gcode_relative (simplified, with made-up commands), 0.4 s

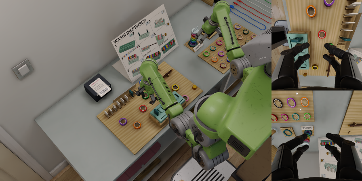R 541 -387 207, 28 0 -96, 0 100 0, 50, tips 18 -33 147, 18 33 147, -18 33 147, -18 -33 147. L 490 96 148, -1 0 -100, 100 1 -1, 40, tips 18 28 146, 18 -28 147, -18 -28 146, -18 28 146. Base. Camera -85 640 1462, 42 -33 -84, -68 -74 -5

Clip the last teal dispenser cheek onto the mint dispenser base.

T1 G91 G1 X0.1 Y-0.2 Z-0.1 A0.0 B0.0 C0.0 S50.3
T2 G91 G1 X94.3 Y-2.9 Z-41.1 A0.0 B0.0 C0.0 S39.5
